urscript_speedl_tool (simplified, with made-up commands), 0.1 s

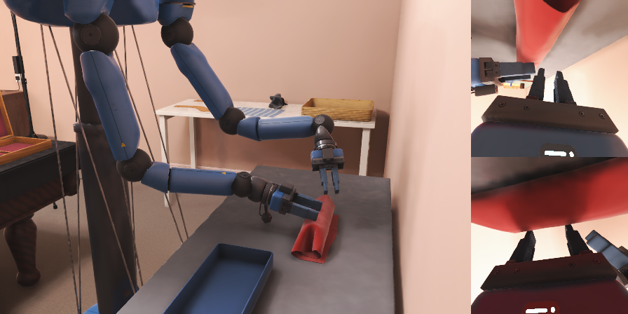R 223 482 1066, 91 22 -34, 35 0 94, 60. L 282 448 1143, 1 70 -71, 99 -10 -9, 22. Base. Camera 568, 0 29 96, 100 1 0

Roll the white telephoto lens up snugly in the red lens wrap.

right: speedl(in_tool([-0.023, 0.001, 0.132, 0.00, 0.00, 0.00]), a=5)
right: rq_move(92)
left: speedl(in_tool([0.000, 0.000, 0.000, 0.00, 0.00, 0.00]), a=5)
left: rq_move(196)
set_base([0.000, 0.000, 0.00])
